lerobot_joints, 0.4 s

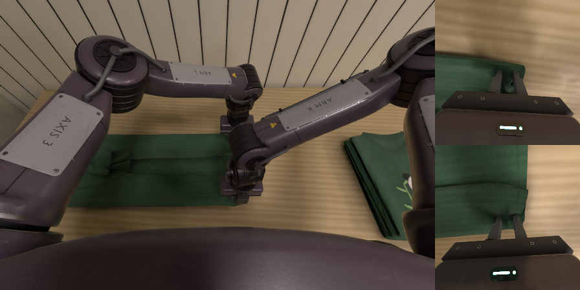R joints 97 20 -120 126 -63 -10 11, 294 -66 17, 0 0 -100, 1 -100 0, 24. L joints 94 -9 -120 63 -63 16 -15, 509 -67 17, 0 -1 -100, 0 -100 1, 24. Torso joints 705. Base. Head 0 58. Camera 124 -1 602, 53 0 -85, 0 -100 0
{"right_j1.pos": 97.2, "right_j2.pos": 19.7, "right_j3.pos": -120.5, "right_j4.pos": 125.6, "right_j5.pos": -63.2, "right_j6.pos": -10.3, "right_j7.pos": 11.3, "right_grip.pos": 22, "left_j1.pos": 93.6, "left_j2.pos": -8.7, "left_j3.pos": -119.9, "left_j4.pos": 63.3, "left_j5.pos": -63.3, "left_j6.pos": 16.2, "left_j7.pos": -14.9, "left_grip.pos": 22, "t1.pos": 705.3, "forward.pos": 0.0, "left.pos": 0.0, "turn_left.pos": 0.0, "pan.pos": -0.1, "tilt.pos": 58.0}

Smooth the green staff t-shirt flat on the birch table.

{"right_j1.pos": 97.3, "right_j2.pos": 21.2, "right_j3.pos": -121.2, "right_j4.pos": 126.4, "right_j5.pos": -62.8, "right_j6.pos": -11.0, "right_j7.pos": 10.4, "right_grip.pos": 32, "left_j1.pos": 93.2, "left_j2.pos": -10.1, "left_j3.pos": -120.1, "left_j4.pos": 61.5, "left_j5.pos": -63.5, "left_j6.pos": 16.7, "left_j7.pos": -15.0, "left_grip.pos": 32, "t1.pos": 705.2, "forward.pos": -0.1, "left.pos": -0.1, "turn_left.pos": 0.0, "pan.pos": -0.3, "tilt.pos": 57.9}
